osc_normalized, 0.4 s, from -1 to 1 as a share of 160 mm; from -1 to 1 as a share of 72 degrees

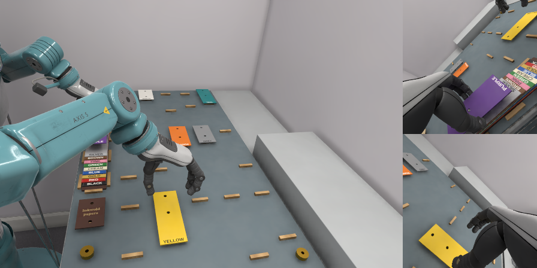R 498 -195 104, 0 0 -100, 100 0 0, 65, tips 15 7 124, 21 87 126, 4 87 125. L 335 105 80, -1 2 -100, -100 0 1, 52, tips 17 -15 125, 21 -82 126, 4 -82 126. Base. Camera 413 -629 512, 26 81 -52, 97 -24 10

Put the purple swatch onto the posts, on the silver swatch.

[0.000, 0.000, 0.000, 0.000, 0.000, 0.000, -0.37, 0.000, 0.000, 0.000, 0.000, 0.000, 0.000, 0.000, 0.000, 0.000, -0.006, -0.001, -0.046, 0.000, 0.000, 0.000, 0.21, 0.000, 0.000, 0.000, 0.000, 0.000, 0.000, 0.000, 0.000, 0.000, 0.000, 0.000, 0.000]
